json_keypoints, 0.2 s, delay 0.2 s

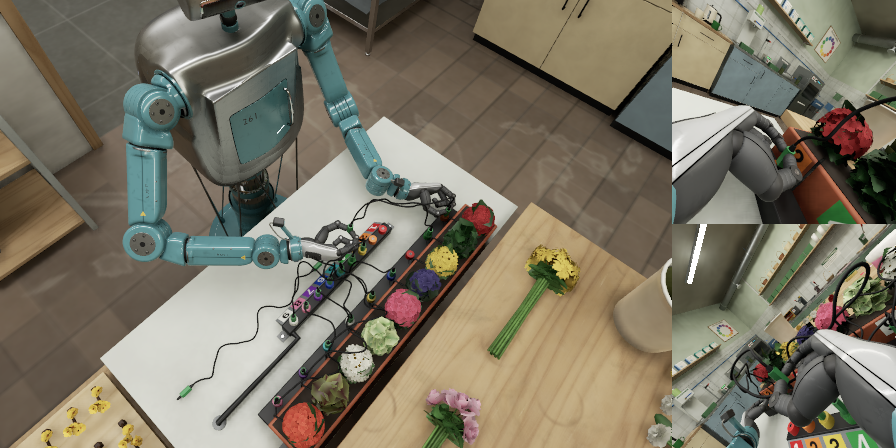R 509 -57 1012, 9 100 3, 100 -9 4, 2, tips 18 34 106, 18 57 108, 6 45 63. L 649 221 912, 96 -17 -22, -17 -99 0, 2, tips 21 -34 107, 19 -58 108, 7 -45 63. Base. Camera 790 -507 1945, -30 40 -87, 74 67 5
{"right": {"points": [499.1, -176.7, 1008.5, 498.5, -56.3, 1011.4, 520.2, -58.2, 1012.4], "thumb": [17.6, 34.5, 106.2], "index": [18.4, 57.4, 107.8], "middle": [6.1, 45.2, 62.9]}, "left": {"points": [533.2, 241.4, 938.3, 646.7, 210.4, 912.1, 650.4, 231.9, 912.1], "thumb": [21.4, -34.3, 106.6], "index": [19.3, -57.6, 108.0], "middle": [6.8, -44.6, 62.7]}, "base": [0.0, 0.0, 0.000]}

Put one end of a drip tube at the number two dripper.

{"right": {"points": [499.5, -176.7, 1008.5, 499.8, -56.4, 1011.5, 519.7, -58.1, 1012.4], "thumb": [19.8, 51.4, 96.2], "index": [22.4, 41.4, 97.6], "middle": [6.1, 44.9, 62.9]}, "left": {"points": [534.5, 240.6, 943.6, 647.5, 207.7, 916.9, 651.9, 232.9, 916.8], "thumb": [21.8, -31.2, 106.6], "index": [20.6, -60.7, 108.1], "middle": [6.8, -44.1, 63.4]}, "base": [0.0, -0.1, 0.000]}
